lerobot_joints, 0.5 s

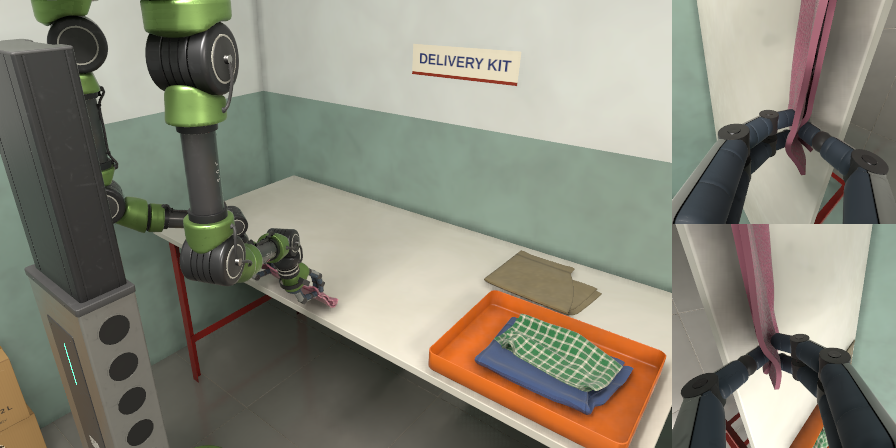R joints -23 -9 84 -4 -66 25, 477 -103 884, 76 0 -65, 65 0 76, 0, tips 0 -21 143, 12 -4 144, -12 -4 145. L joints -24 -9 84 -4 -66 25, 478 100 884, 77 -1 -64, -64 0 -77, 0, tips 0 21 143, 12 4 144, -12 4 144. Torso joints 843. Base. Camera -444 -1011 1704, 67 60 -43, 66 -75 -2
{"right_j1.pos": -23.4, "right_j2.pos": -9.5, "right_j3.pos": 84.4, "right_j4.pos": -4.1, "right_j5.pos": -66.0, "right_j6.pos": 24.9, "right_grip.pos": 0, "right_thumb_x.pos": 0.0, "right_thumb_y.pos": -20.5, "right_thumb_z.pos": 143.4, "right_index_x.pos": 11.5, "right_index_y.pos": -3.6, "right_index_z.pos": 143.9, "right_middle_x.pos": -11.5, "right_middle_y.pos": -3.6, "right_middle_z.pos": 144.6, "left_j1.pos": -23.7, "left_j2.pos": -9.4, "left_j3.pos": 84.1, "left_j4.pos": -4.1, "left_j5.pos": -65.5, "left_j6.pos": 24.9, "left_grip.pos": 0, "left_thumb_x.pos": 0.0, "left_thumb_y.pos": 20.8, "left_thumb_z.pos": 142.8, "left_index_x.pos": 11.5, "left_index_y.pos": 4.1, "left_index_z.pos": 143.8, "left_middle_x.pos": -11.5, "left_middle_y.pos": 4.3, "left_middle_z.pos": 144.2, "t1.pos": 842.6, "forward.pos": 0.0, "left.pos": 0.0, "turn_left.pos": 0.0}

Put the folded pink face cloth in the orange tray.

{"right_j1.pos": -19.8, "right_j2.pos": -5.6, "right_j3.pos": 90.1, "right_j4.pos": -2.1, "right_j5.pos": -79.0, "right_j6.pos": 20.2, "right_grip.pos": 0, "right_thumb_x.pos": 0.0, "right_thumb_y.pos": 0.8, "right_thumb_z.pos": 134.7, "right_index_x.pos": 11.5, "right_index_y.pos": -19.2, "right_index_z.pos": 134.8, "right_middle_x.pos": -11.5, "right_middle_y.pos": -20.0, "right_middle_z.pos": 135.1, "left_j1.pos": -21.2, "left_j2.pos": -4.9, "left_j3.pos": 89.6, "left_j4.pos": -2.1, "left_j5.pos": -79.6, "left_j6.pos": 21.1, "left_grip.pos": 0, "left_thumb_x.pos": 0.0, "left_thumb_y.pos": 0.9, "left_thumb_z.pos": 134.8, "left_index_x.pos": 11.5, "left_index_y.pos": 18.9, "left_index_z.pos": 134.8, "left_middle_x.pos": -11.5, "left_middle_y.pos": 19.7, "left_middle_z.pos": 135.0, "t1.pos": 842.7, "forward.pos": 0.0, "left.pos": -0.2, "turn_left.pos": 0.0}
